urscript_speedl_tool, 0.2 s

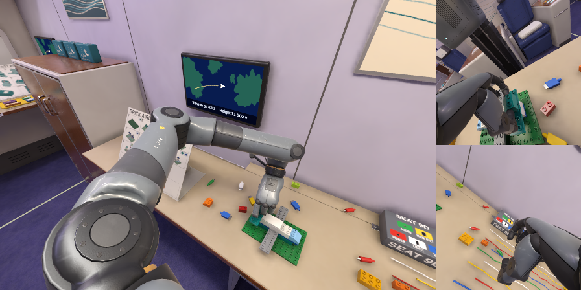R 484 408 85, 0 100 0, 57 0 82, 25, tips 17 18 107, 27 75 109, 6 44 75, -13 40 66. L 147 535 372, 0 100 0, 38 0 93, 15, tips 18 -24 108, 26 -66 109, 6 -45 63, -14 -43 56. Base. Head 45 35. Camera 1391, 0 57 82, 100 0 0

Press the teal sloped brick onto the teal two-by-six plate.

speedl(in_tool([0.000, 0.000, 0.000, 0.00, 0.00, 0.00]), a=5) # right
rq_move(186) # right
set_thumb([0.000, 0.000, 0.000]) # right
set_index([0.000, 0.000, 0.000]) # right
set_middle([0.000, 0.000, 0.000]) # right
set_ring([0.000, 0.000, 0.000]) # right
speedl(in_tool([0.000, 0.000, 0.000, 0.00, 0.00, 0.00]), a=5) # left
rq_move(254) # left
set_thumb([0.000, 0.000, 0.000]) # left
set_index([0.000, 0.000, 0.000]) # left
set_middle([0.000, 0.000, 0.000]) # left
set_ring([0.000, 0.000, 0.000]) # left
set_base([0.000, 0.000, 0.00])
set_head([0.00, 0.00])
